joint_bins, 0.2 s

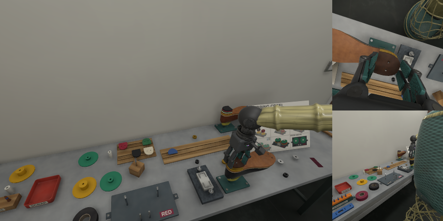R joints 134 60 37 126 -80 -68 -140, 581 -315 186, 0 0 -100, -26 97 0, 58. Torso joints 688. Base. Camera 139 -2 737, 84 -1 -54, -2 -100 0

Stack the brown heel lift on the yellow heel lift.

126 128 126 128 125 130 129 115 128 128 128 128
